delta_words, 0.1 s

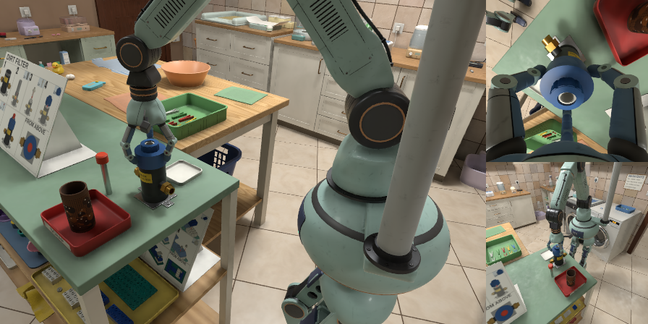R -213 412 703, 0 100 0, -96 0 28, 70, tips 0 -44 146, 38 21 146, -37 22 146. Base. Camera 1391, 3 52 86, 100 -5 0

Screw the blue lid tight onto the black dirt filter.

R left 1 near 1 cw 28 close 15t500531490i463478483m537478483 B500500500
